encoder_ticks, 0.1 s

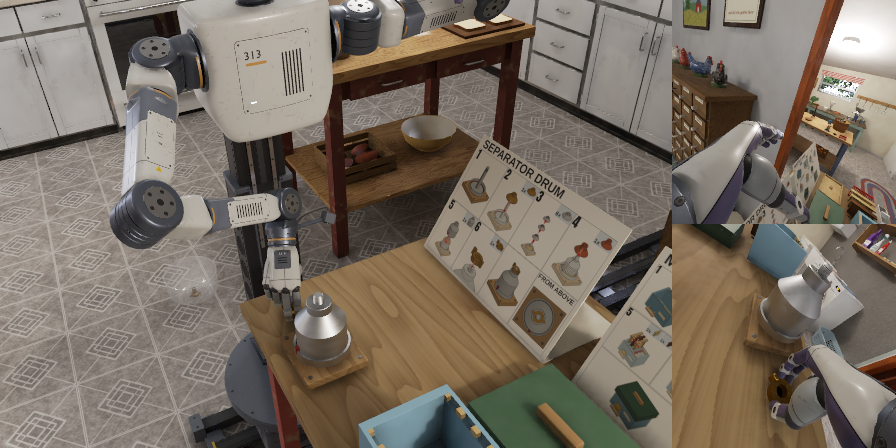R joints 66 22 -125 120 -159 97 -38, 360 -99 16, 2 -1 -100, 91 -41 2, 30, tips 15 23 124, 24 67 125, 6 68 126, -10 40 59, -21 40 53. L joints 75 90 -14 144 73 -92 116, 390 330 613, 78 -35 -53, -53 -81 -24, 96, tips 15 12 123, 21 -106 124, 4 -106 125, -13 -107 122, -28 -104 102. Torso joints 820. Camera 1282 -403 913, -74 33 -58, 44 90 -5
2804,2303,625,3415,241,3157,1611,30,15,23,124,24,67,125,6,68,126,-10,40,59,-21,40,53,2905,3078,1887,3682,2879,999,3369,96,15,12,123,21,-106,124,4,-106,125,-13,-107,122,-28,-104,102,820

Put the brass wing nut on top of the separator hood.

2814,2307,632,3432,251,3168,1609,15,16,38,121,23,60,124,6,60,123,-10,41,57,-21,41,52,2905,3078,1887,3682,2880,999,3370,96,15,12,123,21,-106,124,4,-106,125,-13,-107,122,-28,-104,102,820
